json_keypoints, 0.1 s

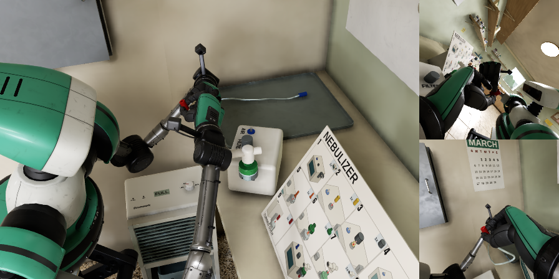R 341 260 258, -58 69 -44, 45 71 54, 1, tips 18 35 124, 16 58 126, 6 45 63, -10 43 56, -22 41 51. L 344 275 248, -57 -82 10, -82 55 -17, 7, tips 15 -31 124, 15 -63 125, 6 -44 74, -10 -40 66, -21 -39 60. Base. Camera 487 -606 867, -9 77 -64, 100 6 -7
{"right": {"points": [409.8, 177.3, 310.4, 336.0, 252.8, 252.4, 345.5, 267.9, 263.9], "thumb": [18.5, 35.5, 124.4], "index": [15.7, 58.5, 125.8], "middle": [6.3, 44.9, 62.7], "ring": [-10.4, 42.5, 55.9], "little": [-21.9, 41.4, 50.9]}, "left": {"points": [412.1, 373.0, 235.8, 333.1, 282.2, 246.1, 355.2, 267.5, 250.7], "thumb": [14.6, -31.3, 124.0], "index": [15.3, -62.7, 125.3], "middle": [6.0, -43.6, 74.5], "ring": [-9.7, -40.1, 65.9], "little": [-21.2, -39.3, 59.9]}, "base": [0.0, 0.0, 0.000]}

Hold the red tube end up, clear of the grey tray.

{"right": {"points": [409.4, 177.7, 310.1, 335.8, 253.6, 252.4, 344.7, 267.8, 263.3], "thumb": [19.4, 48.7, 120.1], "index": [17.7, 45.7, 121.6], "middle": [6.3, 44.7, 63.4], "ring": [-10.6, 42.8, 55.8], "little": [-21.4, 41.3, 50.8]}, "left": {"points": [412.3, 372.8, 236.1, 331.0, 283.5, 245.8, 357.8, 265.7, 251.4], "thumb": [16.6, -27.3, 123.0], "index": [14.8, -67.7, 125.4], "middle": [6.0, -43.5, 73.6], "ring": [-9.8, -40.1, 65.8], "little": [-21.0, -39.5, 59.9]}}
